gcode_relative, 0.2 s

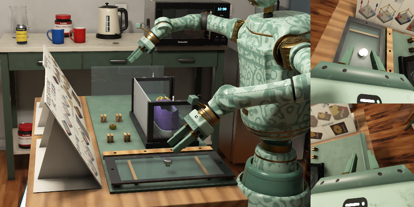R 568 -395 185, 70 0 -71, -1 -100 0, 32. L 575 463 98, 75 -1 -66, 0 -100 1, 50. Base. Camera 937 1807 647, -21 -93 -29, -98 21 3

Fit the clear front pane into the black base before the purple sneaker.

T1 G91 G1 X0.2 Y-0.2 Z-0.5 A0.0 B-0.1 C-0.1 S31.6
